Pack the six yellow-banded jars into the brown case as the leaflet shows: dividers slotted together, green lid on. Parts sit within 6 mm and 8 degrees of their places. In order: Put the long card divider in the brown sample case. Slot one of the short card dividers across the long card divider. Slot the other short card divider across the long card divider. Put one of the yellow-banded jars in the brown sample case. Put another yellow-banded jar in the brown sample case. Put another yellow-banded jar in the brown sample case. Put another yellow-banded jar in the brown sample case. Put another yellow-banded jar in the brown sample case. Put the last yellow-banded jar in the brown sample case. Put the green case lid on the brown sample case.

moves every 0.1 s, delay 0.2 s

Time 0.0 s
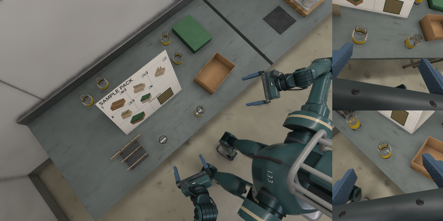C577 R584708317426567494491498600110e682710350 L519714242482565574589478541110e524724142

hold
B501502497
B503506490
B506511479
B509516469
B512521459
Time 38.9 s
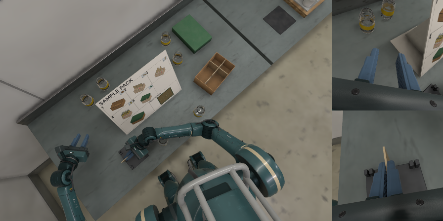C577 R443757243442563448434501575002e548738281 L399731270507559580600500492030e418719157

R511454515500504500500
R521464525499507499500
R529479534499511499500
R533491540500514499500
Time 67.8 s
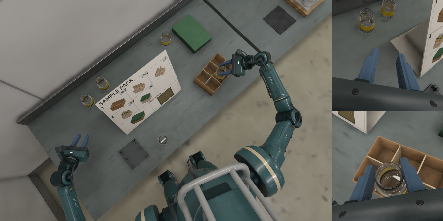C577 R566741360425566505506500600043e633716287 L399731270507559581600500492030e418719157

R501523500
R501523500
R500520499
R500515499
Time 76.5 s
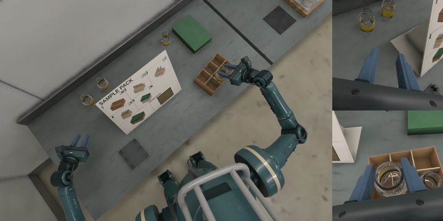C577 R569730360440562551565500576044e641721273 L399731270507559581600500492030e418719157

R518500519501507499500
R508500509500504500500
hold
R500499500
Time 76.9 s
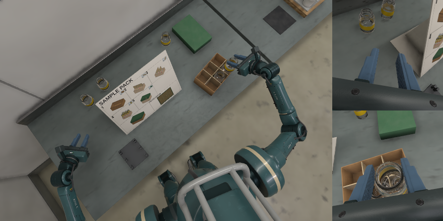C577 R580730371448562559574500567044e640720275 L399731270507559581600500492030e418719157

hold
R498500502
R489502512499499499500
R480503523498499498500
R475503529
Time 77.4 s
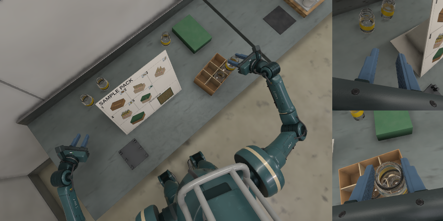C577 R579730372448562558575500567044e639719277 L399731270507559581600500492030e418719157

R475504528498500500500
R481508521493501500500
R488512515488501499500
R494514512487500498500
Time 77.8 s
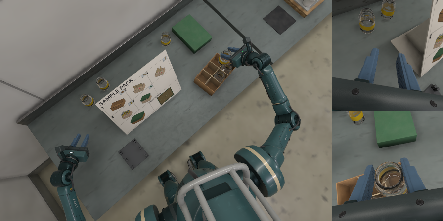C577 R569732384448565555574502567044e628718290 L399731270507559580600500492030e418719157

R497513510488500499500
R499510507493500500500
R499507505
R499504505
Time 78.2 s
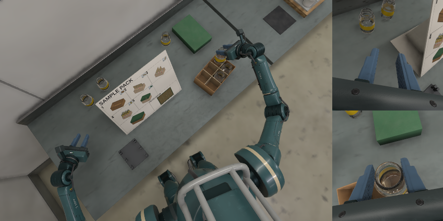C577 R567738389449575543574513566044e619717297 L399731270507559580600500492030e418719157

R500501506
R501500501506500500500
R501501494511500500500
R501502490514500501500
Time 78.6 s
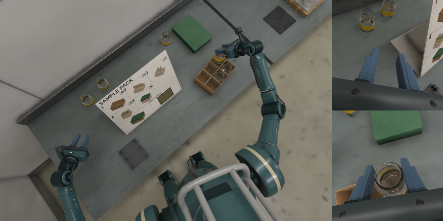C577 R566739391449575543574512566044e619718297 L399731270507559580600500492030e418719157

R500503490513500501500
R500510492508500501500
R500516495e502511490
R500521498501499500500
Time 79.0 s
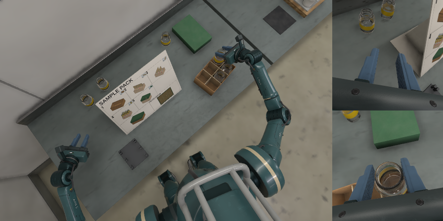C577 R567741387449565556575501567044e627721289 L399731270507559581600500492030e418719157

R500523499
R500522499
R500520499
R500516499
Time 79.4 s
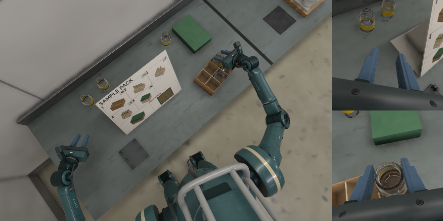C577 R567750387448564557574500567044e626726287 L399731270507559581600500492030e418719157

R500510500
R500504500
R500501500
hold
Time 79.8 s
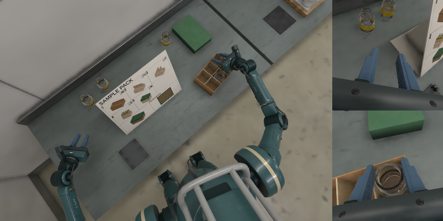C577 R567756387449564557574500567044e625727286 L399731270507559581600500492030e418719157

hold
R500500500500500500511
hold
hold
hold
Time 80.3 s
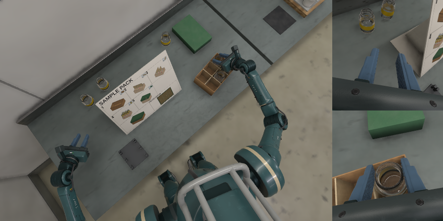C577 R567756387449564557574500567051e625727286 L399731270507559581600500492030e418719157

hold
hold
R500489500 L496504509500499500538
R500476500 L492508519501497500500
R500466501 L488513530501495500500
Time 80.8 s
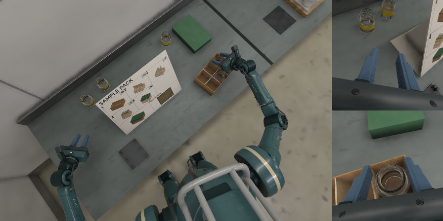C577 R567754386448564557574500567055e625727286 L398732271506559581600500492036e418720159

R500464501 L486516537501494500500
R500469501 L485516541501494500500
R500477501 L484517542501494500500
R500488500 L484518542501493500500
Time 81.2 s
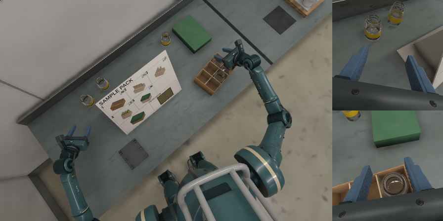C577 R567740387449564557574500567055e627721289 L393738286500558582600500500068e418725174

L484518542501493500500
L485516539501494501500
L487514534501495501500
L490511524500496500500
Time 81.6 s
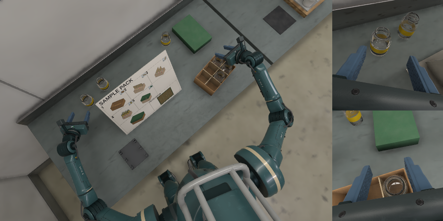C577 R567737387449564557574500567055e627720289 L386745304493557582600500508068e421728192

L493507515500497500500
L496503508
hold
hold
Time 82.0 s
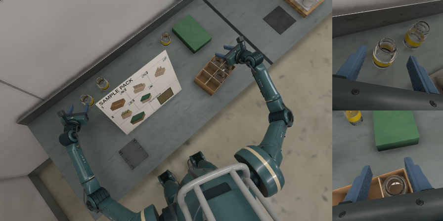C577 R567737387449564557574500567055e627720289 L383748312490557582599500512068e422727200

hold
L499508509500499500494
L499515518
L500518523
L499516521501499500500
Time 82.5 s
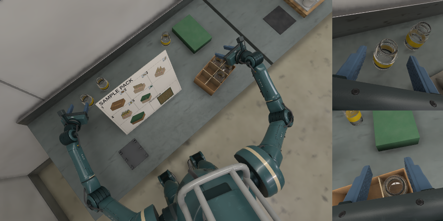C577 R567737386448564557574500567055e627720289 L383750314489556582599500513063e424727205

L498514518
L498513517
L498512516
L499510513
